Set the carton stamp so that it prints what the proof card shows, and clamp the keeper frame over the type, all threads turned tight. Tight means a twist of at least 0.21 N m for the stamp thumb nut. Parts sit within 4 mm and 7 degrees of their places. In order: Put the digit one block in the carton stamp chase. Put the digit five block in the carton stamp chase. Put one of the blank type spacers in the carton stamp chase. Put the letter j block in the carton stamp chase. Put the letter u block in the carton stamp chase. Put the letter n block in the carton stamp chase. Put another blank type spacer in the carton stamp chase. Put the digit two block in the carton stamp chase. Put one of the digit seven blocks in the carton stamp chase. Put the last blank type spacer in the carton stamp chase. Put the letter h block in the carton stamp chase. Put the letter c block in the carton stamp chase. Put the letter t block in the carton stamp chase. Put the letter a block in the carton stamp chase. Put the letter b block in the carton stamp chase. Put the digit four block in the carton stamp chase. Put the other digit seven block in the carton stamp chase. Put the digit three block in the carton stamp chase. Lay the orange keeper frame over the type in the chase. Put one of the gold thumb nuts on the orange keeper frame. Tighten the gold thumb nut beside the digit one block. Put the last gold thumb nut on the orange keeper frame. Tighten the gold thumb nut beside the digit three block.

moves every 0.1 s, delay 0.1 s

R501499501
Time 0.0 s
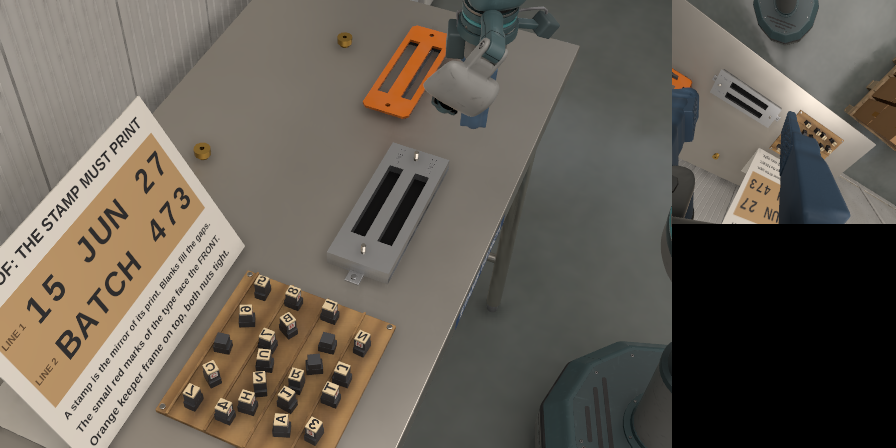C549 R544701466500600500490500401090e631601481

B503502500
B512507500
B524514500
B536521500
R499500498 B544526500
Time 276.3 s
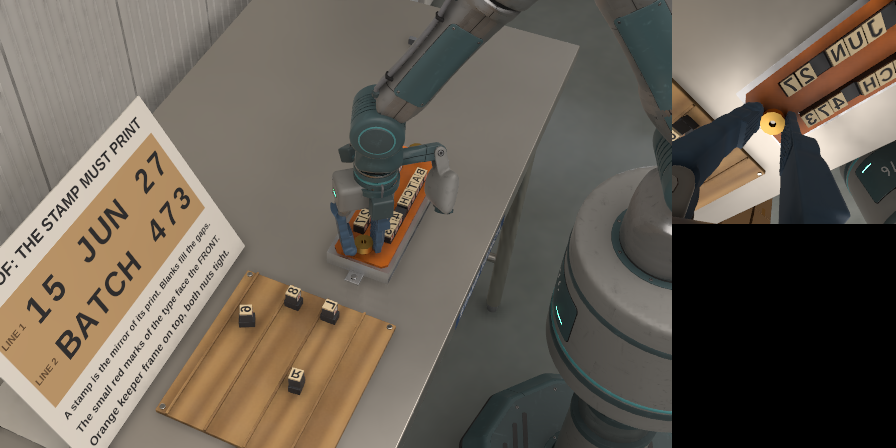C549 R514774476500600500597500523027e571633471

R501499500500502501500
R501499498500512501500
R501499497500524500500
R500499496500537500500
R500499494500546500500
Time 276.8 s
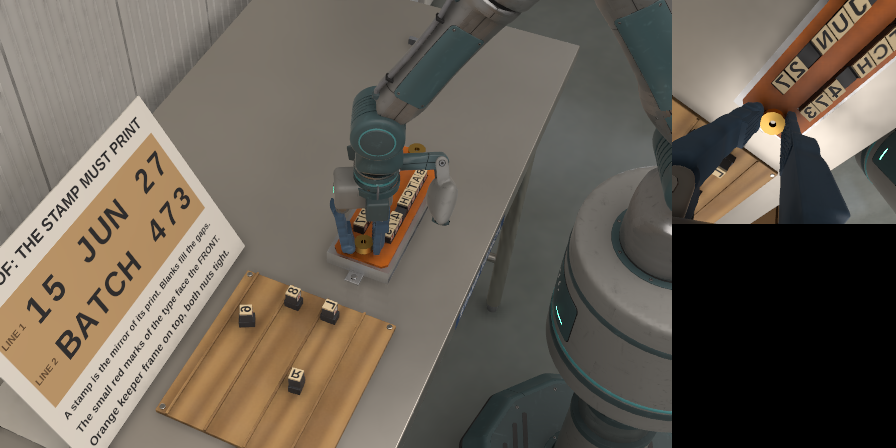C549 R514774474500600500599500489027e571633470

R499499494500550500500
R497499495500551501500
R496499495499551501500
R496499496499551501500
R495499497500550501500
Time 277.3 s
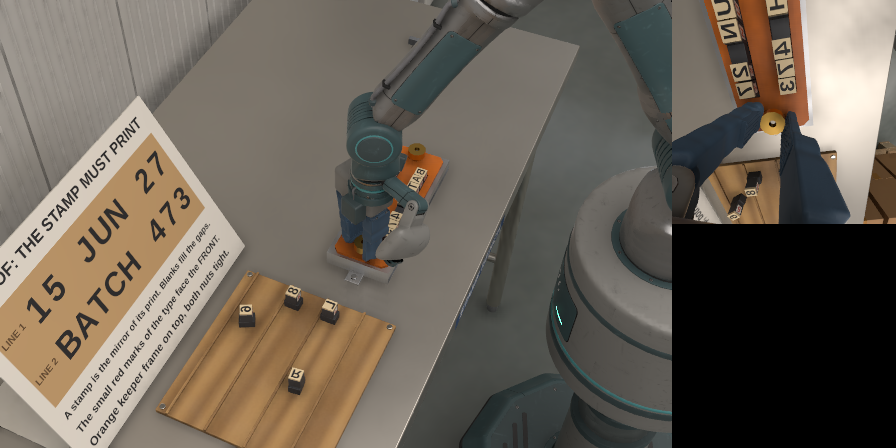C549 R513774472501600500548500412027e570633469

R495499498500550501500
R494499500500551501500
R494499501500551501500
R495499502500551501500
R495499503500551501500
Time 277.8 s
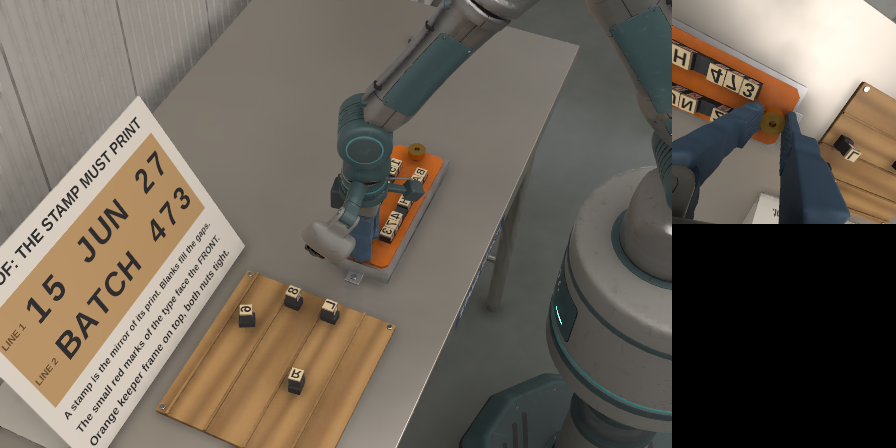C549 R510774472501600500464500407027e568634469

R496499504500551501500
R497499505500551501500
R498499506500551501500
R499499506500550500500
R500499506500545500500
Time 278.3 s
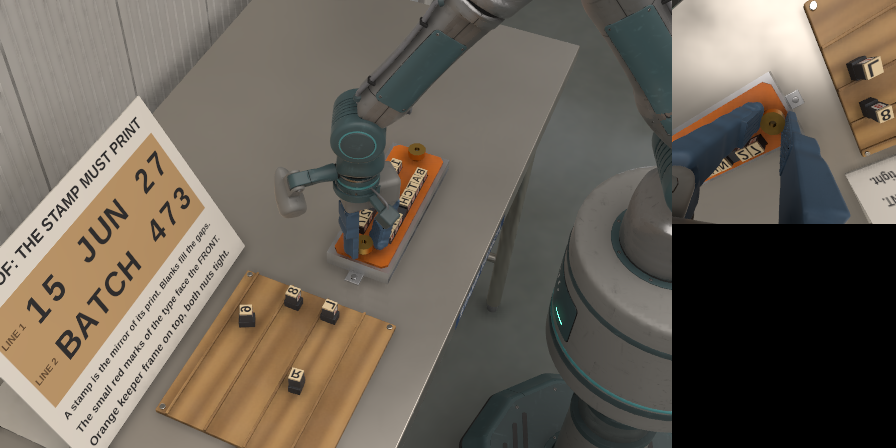C549 R508774474500600499403500477027e567635470

R501499505500538500500
R501499504500531500500
R501499503500525500500
R501499503501520500500
R501499502501516500500
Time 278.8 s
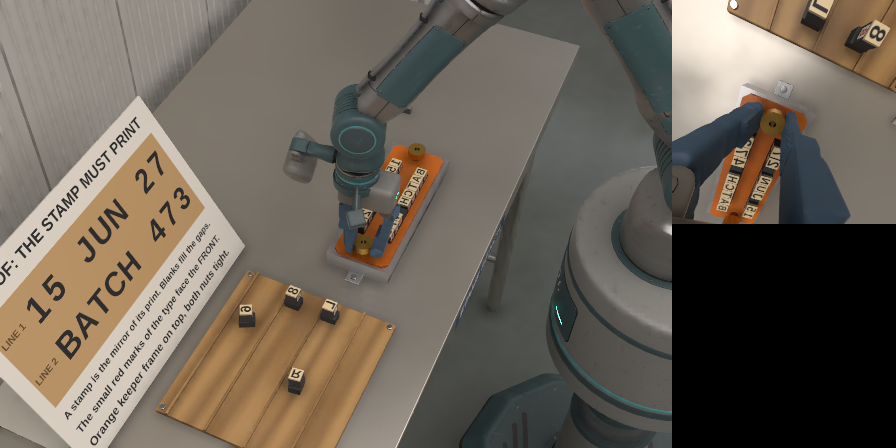C549 R508774476500600500408500539027e567635471

R501499502500509500500
R501499501
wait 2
R501499501500501500510
R501499501500501500505
hold
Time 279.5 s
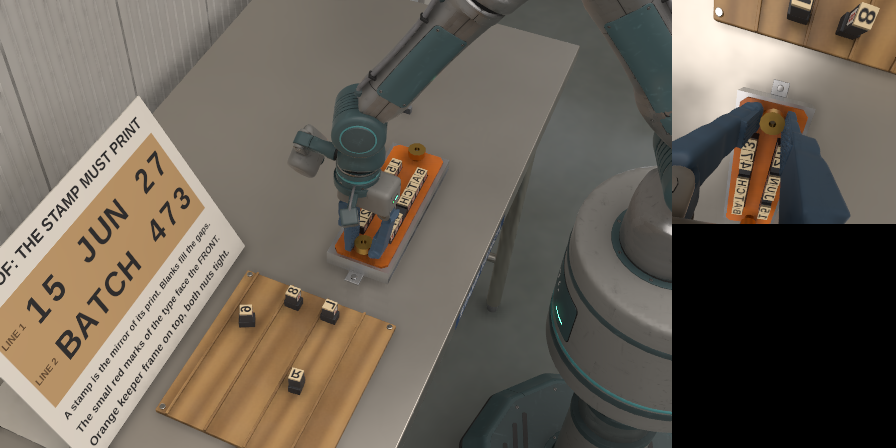C549 R508774476499600500411500546027e567635471

R501499500
hold
R501497500
R500494501
R500491500
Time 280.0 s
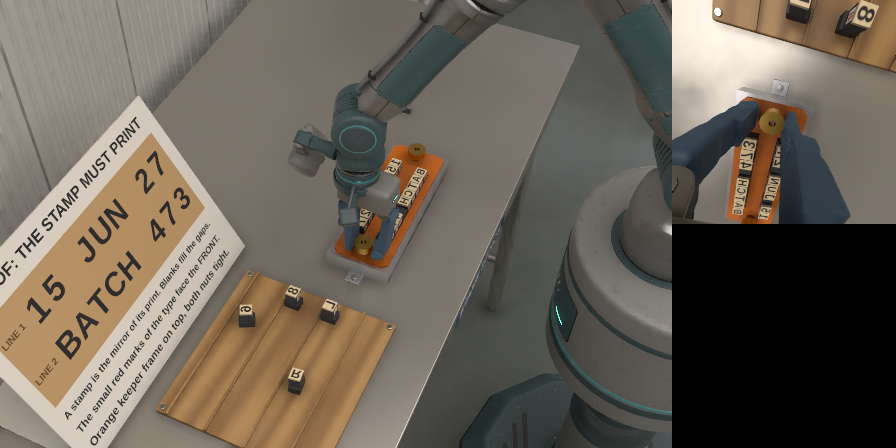C549 R508774476500600500412500547032e567635471

R501486500
R501481500
R502474500
R504465498
R508462497500500500527
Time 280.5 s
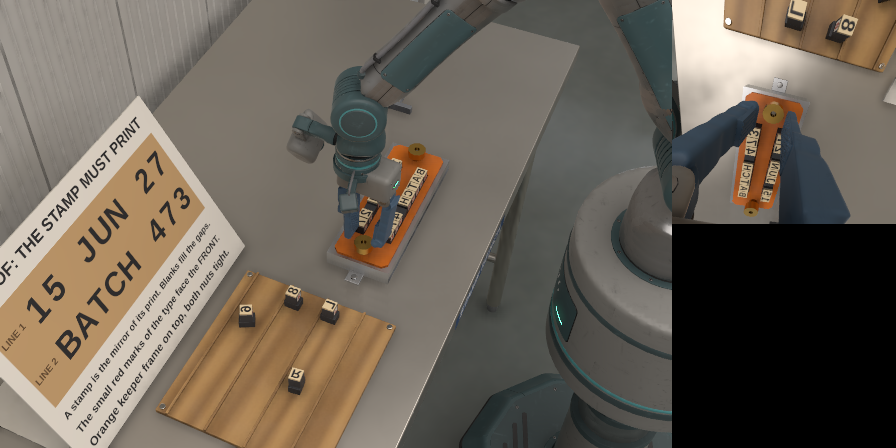C549 R508766477499600500412500547032e573631471

R511463495
R512469495500500499500
R511474495
R509480496
R507485497
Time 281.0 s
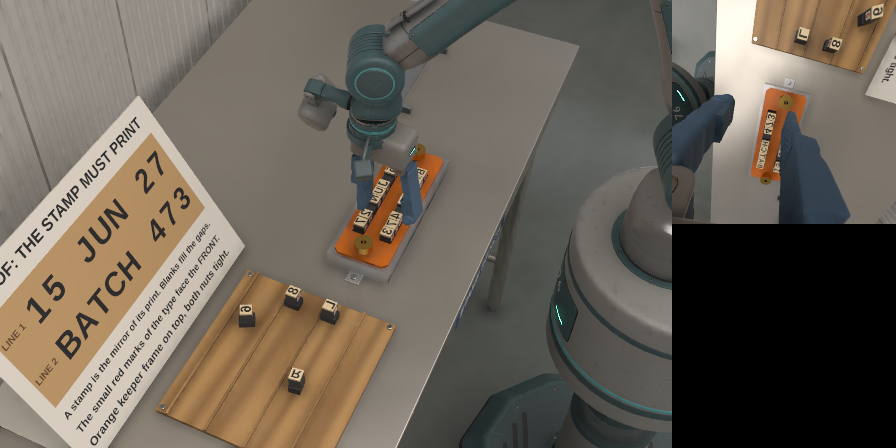C549 R513748474500600500412500547059e587624469

R505491498
hold
hold
hold
hold
